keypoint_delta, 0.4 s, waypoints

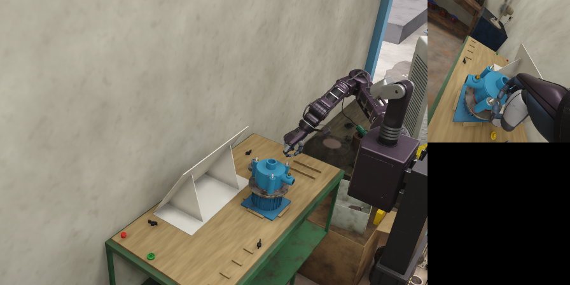R 347 1006 1477, -2 100 -1, -91 -2 -42, 7, tips 15 25 91, 15 51 92, 6 37 55, -8 35 49, -18 34 44. Base. Camera 1238, 2 54 84, 100 -5 0

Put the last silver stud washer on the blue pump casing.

R436496434494501494504501505t501504498i501495498m500500500r500500500l500500500 B500500500
